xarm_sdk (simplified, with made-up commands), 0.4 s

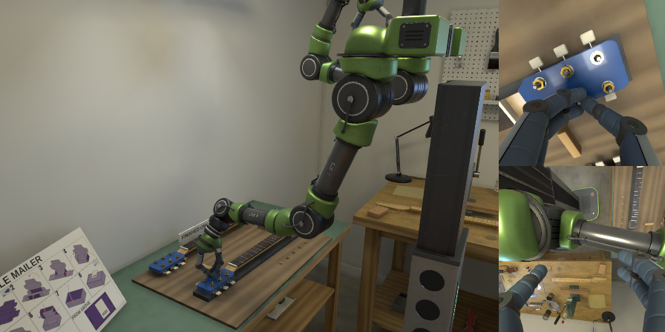R 221 -274 1747, -17 4 -98, 99 0 -17, 90, tips 0 -54 146, 12 53 147, -12 53 147. L 577 221 929, -1 -2 -100, 53 85 -2, 0, tips 0 7 144, 12 -3 145, -12 -4 145. Base. Camera -215 1189 1672, 53 -81 -27, -84 -55 1
right.set_servo_cartesian([221.2, -273.5, 1747.3, -170.1, -2.4, 89.7])
right.set_gripper_position(606)
right.move_thumb(0.0, -54.0, 145.8)
right.move_index(11.5, 53.0, 146.8)
right.move_middle(-11.5, 53.0, 146.8)
left.set_servo_cartesian([577.2, 221.2, 929.4, -178.9, 0.0, 148.2])
left.set_gripper_position(0)
left.move_thumb(0.0, 7.1, 144.2)
left.move_index(11.5, -3.3, 145.1)
left.move_middle(-11.5, -3.9, 144.9)
base.move(0.0, 0.0, 0.0)

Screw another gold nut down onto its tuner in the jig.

right.set_servo_cartesian([221.8, -273.8, 1747.2, -170.2, -2.4, 89.7])
right.set_gripper_position(608)
right.move_thumb(0.0, -54.3, 145.8)
right.move_index(11.5, 52.6, 146.8)
right.move_middle(-11.5, 52.6, 146.8)
left.set_servo_cartesian([577.9, 219.7, 926.6, -180.1, 0.3, 98.9])
left.move_thumb(0.0, 4.0, 143.3)
left.move_index(11.5, -4.3, 145.1)
left.move_middle(-11.5, -4.7, 144.9)
base.move(-0.1, -0.1, 0.0)
